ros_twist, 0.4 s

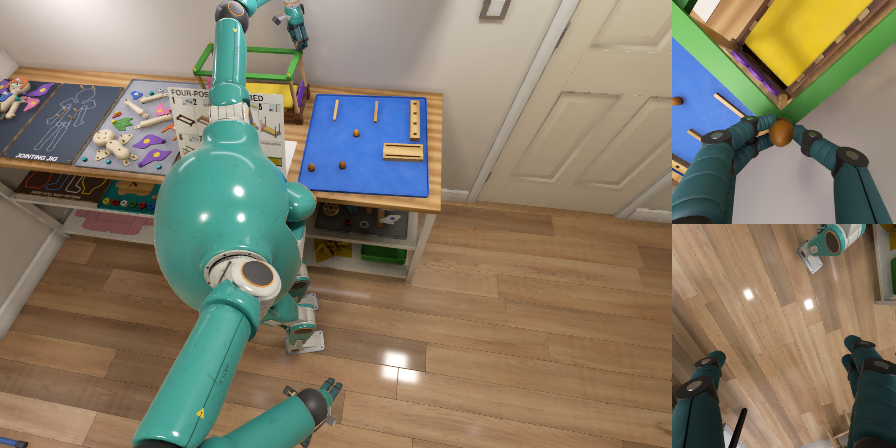R 112 -456 64, 1 1 -100, 64 77 1, 126, tips 0 -75 146, 12 74 147, -12 74 147. L 250 778 245, 0 -1 -100, -39 92 -1, 15, tips 0 15 144, 12 -16 146, -12 -16 146. Base. Camera 195 -501 1024, 5 51 -86, 98 -19 -5

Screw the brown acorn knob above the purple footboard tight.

right_twist: {linear: {x: 0.000, y: 0.000, z: 0.000}, angular: {x: 0.00, y: 0.00, z: 0.00}}
right_gripper: {position: 0.126}
right_thumb: {thumb_x: 0.000, thumb_y: 0.000, thumb_z: 0.000}
right_index: {index_x: 0.000, index_y: 0.000, index_z: 0.000}
right_middle: {middle_x: 0.000, middle_y: 0.000, middle_z: 0.000}
left_twist: {linear: {x: 0.001, y: -0.001, z: 0.000}, angular: {x: 0.02, y: -0.01, z: -0.36}}
left_gripper: {position: 0.000}
left_thumb: {thumb_x: 0.000, thumb_y: 0.000, thumb_z: 0.000}
left_index: {index_x: 0.000, index_y: 0.000, index_z: 0.000}
left_middle: {middle_x: 0.000, middle_y: 0.000, middle_z: 0.000}
cmd_vel: {linear: {x: 0.000, y: 0.000}, angular: {z: 0.000}}
